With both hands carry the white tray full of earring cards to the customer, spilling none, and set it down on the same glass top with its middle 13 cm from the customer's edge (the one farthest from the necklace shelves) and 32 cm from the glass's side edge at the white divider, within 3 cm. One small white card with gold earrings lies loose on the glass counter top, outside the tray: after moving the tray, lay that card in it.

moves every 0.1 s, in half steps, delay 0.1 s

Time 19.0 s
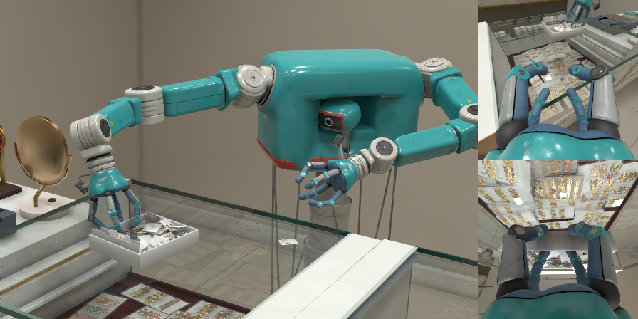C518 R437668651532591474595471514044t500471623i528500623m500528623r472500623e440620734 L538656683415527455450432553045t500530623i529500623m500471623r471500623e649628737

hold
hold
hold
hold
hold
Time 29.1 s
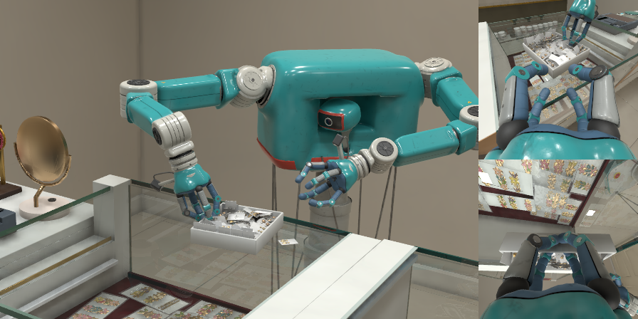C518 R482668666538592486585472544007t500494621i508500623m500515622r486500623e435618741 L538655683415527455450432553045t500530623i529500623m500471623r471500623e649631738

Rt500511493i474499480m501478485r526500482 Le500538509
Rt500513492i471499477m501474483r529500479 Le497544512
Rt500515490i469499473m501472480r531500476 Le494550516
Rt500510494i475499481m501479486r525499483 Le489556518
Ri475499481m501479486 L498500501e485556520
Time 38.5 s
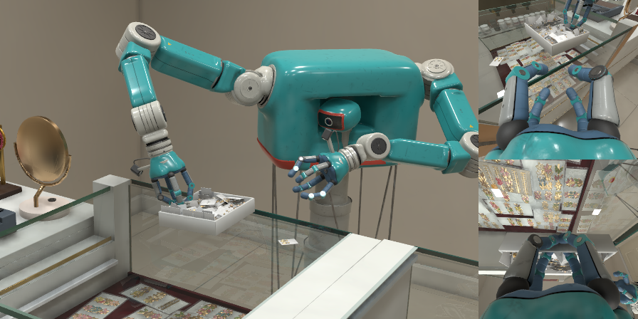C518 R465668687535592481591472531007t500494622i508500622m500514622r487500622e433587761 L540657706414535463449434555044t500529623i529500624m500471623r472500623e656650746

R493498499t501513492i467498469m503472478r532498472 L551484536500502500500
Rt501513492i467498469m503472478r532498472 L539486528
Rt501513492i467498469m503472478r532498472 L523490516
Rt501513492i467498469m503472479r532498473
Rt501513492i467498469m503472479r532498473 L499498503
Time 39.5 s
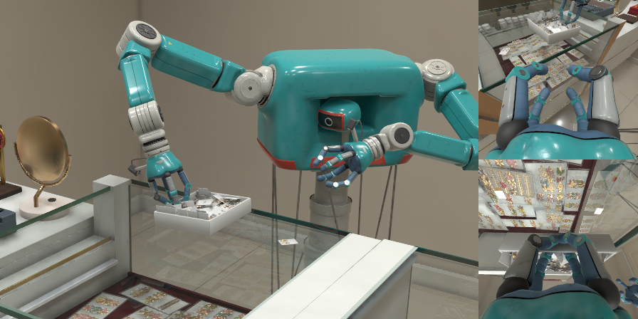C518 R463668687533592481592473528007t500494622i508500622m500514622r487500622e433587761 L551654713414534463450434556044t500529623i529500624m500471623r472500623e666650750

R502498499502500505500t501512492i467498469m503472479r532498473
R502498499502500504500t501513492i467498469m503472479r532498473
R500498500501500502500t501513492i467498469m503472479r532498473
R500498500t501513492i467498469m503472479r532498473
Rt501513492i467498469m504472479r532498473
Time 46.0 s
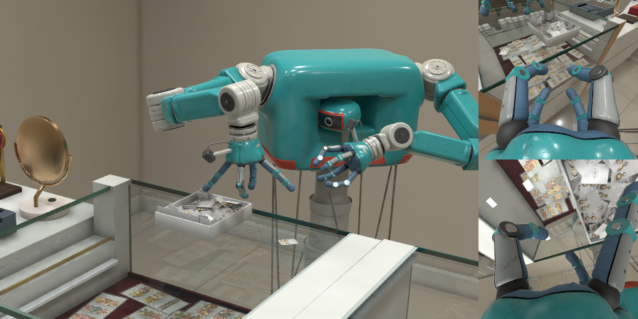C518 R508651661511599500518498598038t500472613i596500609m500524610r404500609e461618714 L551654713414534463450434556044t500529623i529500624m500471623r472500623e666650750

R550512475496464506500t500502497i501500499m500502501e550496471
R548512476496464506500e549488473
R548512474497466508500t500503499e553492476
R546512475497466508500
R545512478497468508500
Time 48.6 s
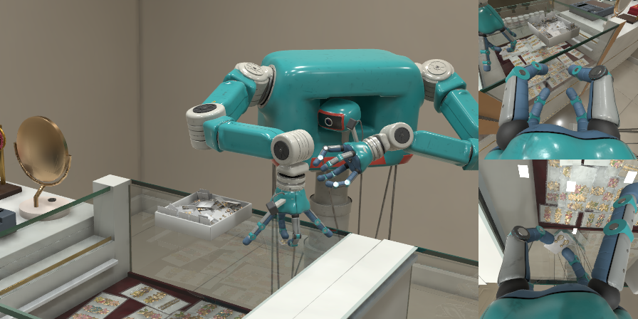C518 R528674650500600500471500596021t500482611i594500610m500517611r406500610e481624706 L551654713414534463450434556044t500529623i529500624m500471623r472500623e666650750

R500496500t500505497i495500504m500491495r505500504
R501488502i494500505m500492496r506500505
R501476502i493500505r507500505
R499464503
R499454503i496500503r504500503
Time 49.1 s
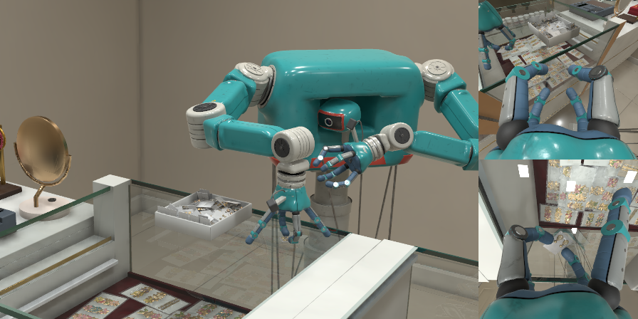C518 R528670650500600500471500596021t500482611i587500616m500516611r413500616e481622706 L551654713414534463450434556044t500529623i529500624m500471623r472500623e666650750

R499448503i495500503r505500503
R490444507500504500500
R479440512500512500500i498500501r502500501
R463450521500522500500i498500501r503500501
R450466529500530500500i497500501r503500502
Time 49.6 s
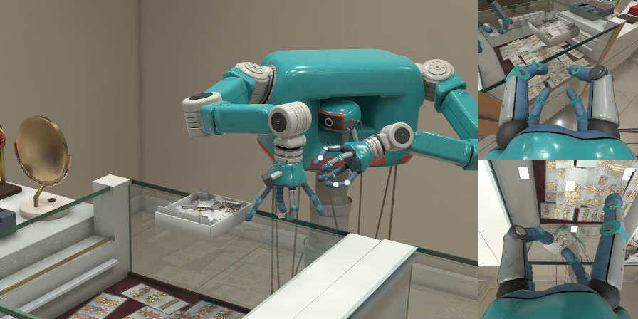C518 R523657652500600499479501598021t500482611i582500619m500516611r418500619e476616707 L551654713414534463450434556044t500529623i529500624m500471623r472500623e666650750

R441484535502536499500
R438494537502538499500i497500502r504500502
R438496537500536500500i496500502r501500500
R438496537500536500500
R438496537500536500500i499500500r501500500
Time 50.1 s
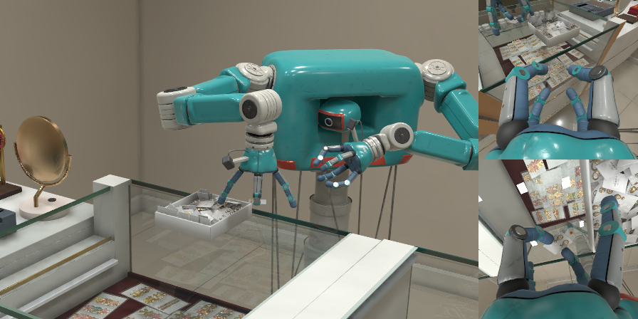C518 R507655662500600500513500599021t500482611i577500622m500516611r422500621e459615715 L551654713414534463450434556044t500529623i529500624m500471623r472500623e666650750

R437496535500536500500i499500500r503500501
R439496534500536500500
R439496534502536499500
R439498536502534499500
R439504536500528500500
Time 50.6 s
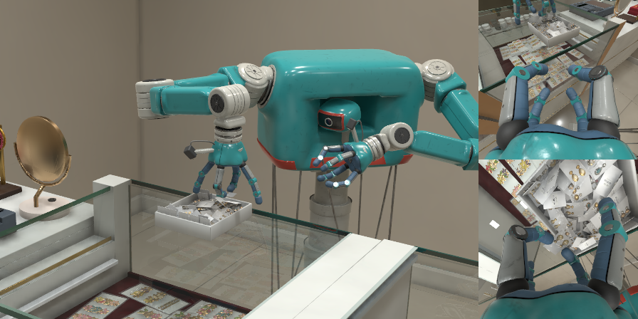C518 R490655671500600500545500589021t500482611i575500622m500516611r424500622e445612727 L551654713414534463450434556044t500529623i529500624m500471623r472500623e666650750

R448514530500518500500
R460528523
R472536517
R484538509
R495534504
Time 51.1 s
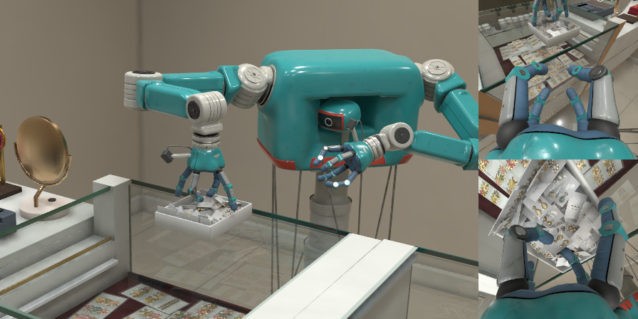C518 R481663677501600500552500585021t500482611i575500622m500516611r424500622e439611736 L551654713414534463450434556044t500529623i529500624m500471623r472500623e666650750

R501526502
R501522502
hold
hold
Ri495500503r505500503
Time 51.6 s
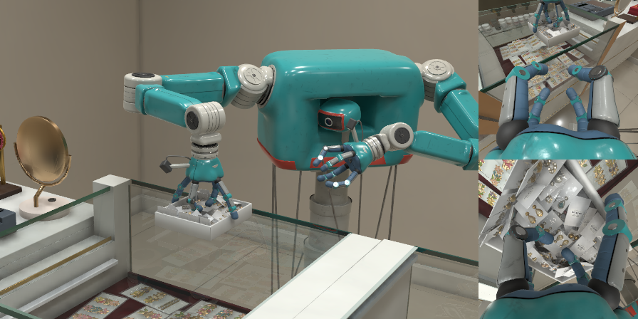C518 R481666677501600500552500585021t500482611i582500619m500516611r418500618e438612736 L551654713414534463450434556044t500529623i529500624m500471623r472500623e666650750

hold
R498504501
R498508501
R500510500
R501512502
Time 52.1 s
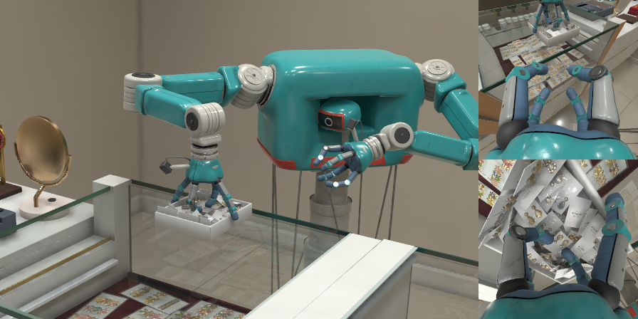C518 R481667677501600500552500585021t500482611i583500618m500516611r416500618e438613736 L551654713414534463450434556044t500529623i529500624m500471623r472500623e666650750

hold
hold
Ri494500503r506500503
hold
hold
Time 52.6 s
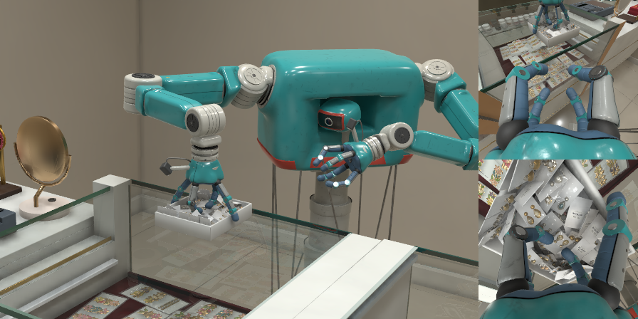C518 R481668677501600500552500585021t500482611i584500617m500516611r416500617e438613736 L551654713414534463450434556044t500529623i529500624m500471623r472500623e666650750

hold
hold
hold
Rt500503498i497500502m500495497r503500502
Rt500501500i499500500m500499500r501500500
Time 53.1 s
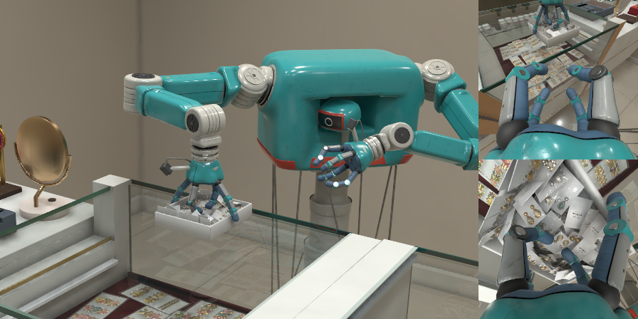C518 R481668677500600500552500585021t500482611i584500617m500516611r416500617e438613736 L551654713414534463450434556044t500529623i529500624m500471623r472500623e666650750

Rt500499500i499500500m500501500r501500500
Rt500497500i499500500m500503500r501500500
R500504500t500495500i499500501m500504500r501500501
Rt500495501m500505501
Rt500497500m500505501
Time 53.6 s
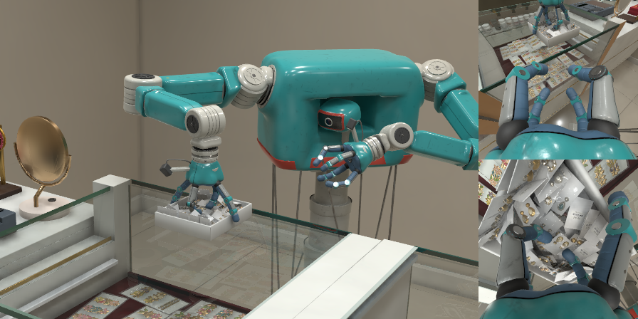C518 R481668677500600500552500585028t500478611i585500616m500519610r414500616e438613736 L551654713414534463450434556044t500529623i529500624m500471623r472500623e666650750

Rt500498500m500505501
Ri497500502m500504501r503500502
hold
R498496501500500500500t500498500m500501500
R498482501i496500502m500499500r504500502
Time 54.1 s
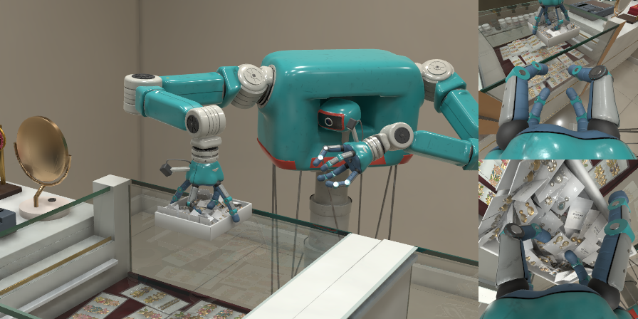C518 R481668677500600500552500585034t500477610i585500617m500524611r414500616e438613736 L551654713414534463450434556044t500529623i529500624m500471623r472500623e666650750

R501466502i496500502r504500503
R499452503t500501500i497500502
R494440507i504500498r497500498
R486430513t500501501i508500495m500500501r491500494
R480426518i510500493r489500492
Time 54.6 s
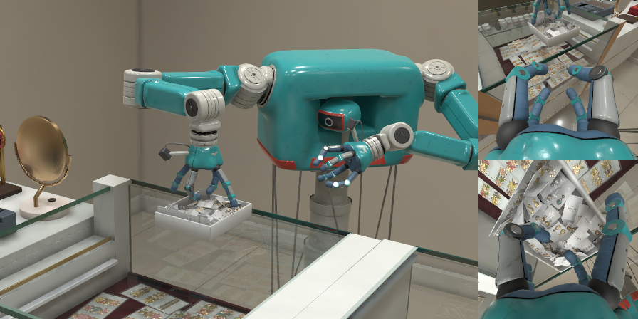C518 R479655678500600500552500585033t500476611i585500617m500523611r414500616e438608738 L551654713414534463450434556044t500529623i529500624m500471623r472500623e666650750

R470428527i509500494m500501500
R467438530i506500495r494500495
R468448527i505500496
R475462522
R486480513i503500497
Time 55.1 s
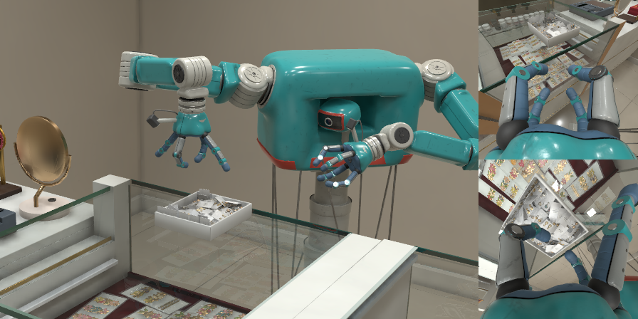C518 R472640684500600500552500585034t500476611i594500611m500524611r405500609e435599746 L551654713414534463450434556044t500529623i529500624m500471623r472500623e666650750

R495494504i503500497r499500499
hold
Ri502500498
hold
hold
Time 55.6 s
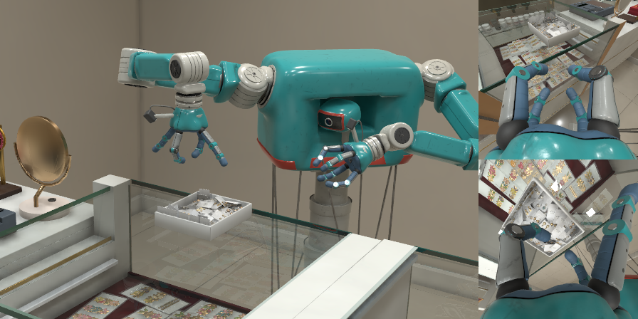C518 R471640685500600500552500585034t500476611i594500611m500524611r404500608e434599746 L551654713414534463450434556044t500529623i529500624m500471623r472500623e666650750

hold
Ri502500498
hold
hold
Ri502500498
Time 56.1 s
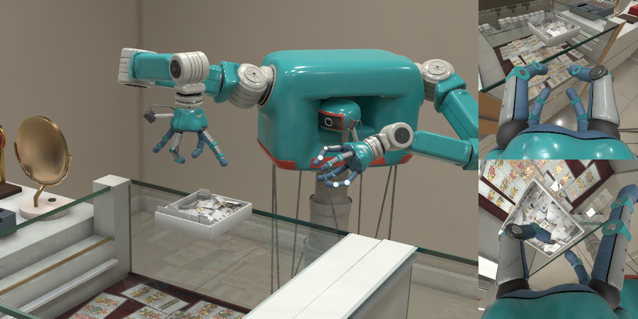C518 R471640685500600500552500585034t500476611i593500612m500524611r404500608e434599746 L551654713414534463450434556044t500529623i529500624m500471623r472500623e666650750

hold
hold
Ri504500496
done
